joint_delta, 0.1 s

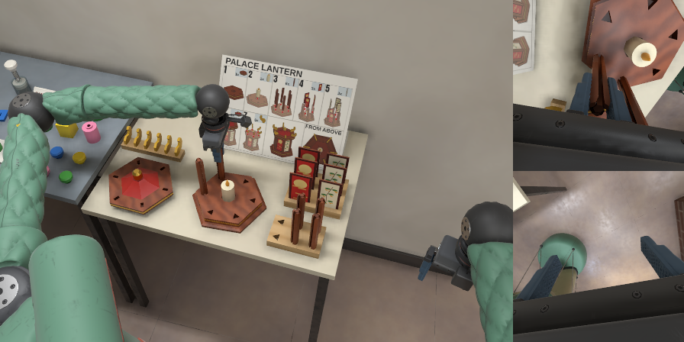R joints 15 113 6 118 120 -97 28, 510 -537 340, 0 0 -100, 0 -100 0, 110. L joints 95 44 -85 111 96 -96 -5, 716 148 141, 0 -1 -100, -95 -30 0, 20. Torso joints 466. Base. Camera -48 -439 1236, 54 33 -78, 50 -87 -2

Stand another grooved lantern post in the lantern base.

L500500499500499500500516 B500500500
